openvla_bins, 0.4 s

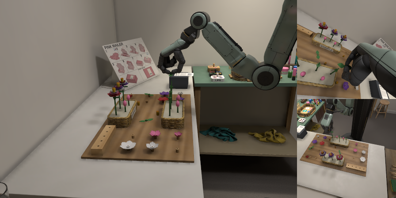R 101 -111 1177, 4 94 34, -92 -9 37, 0, tips 22 43 128, 25 67 131, 8 53 80, -13 50 71. Base. Camera 1261, -4 -94 -34

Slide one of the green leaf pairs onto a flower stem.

129 138 121 128 128 128 0 128 128 128 128 128 128 128 128 128 128 128 128 128 128 128
